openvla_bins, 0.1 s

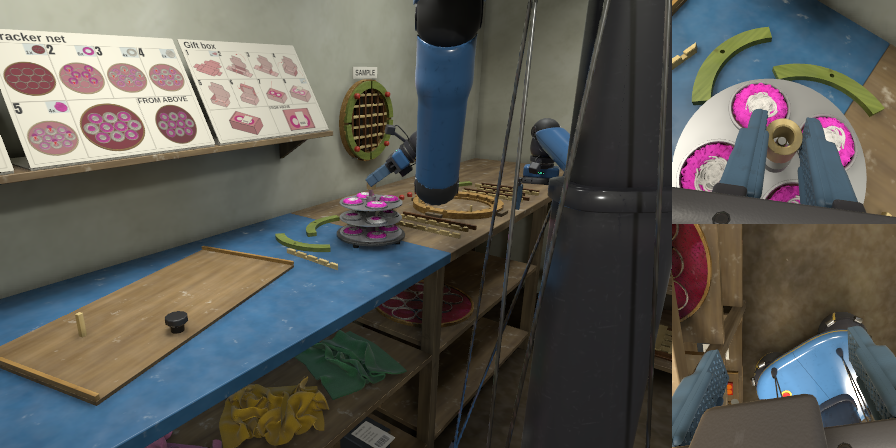R 601 -51 1407, 1 95 30, 91 12 -41, 94. L 107 -131 1390, -76 55 34, 20 -29 93, 26. Base. Camera 1233, -1 -95 -30

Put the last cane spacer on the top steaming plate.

128 128 128 128 128 128 255 128 132 129 128 128 128 60 128 128 128
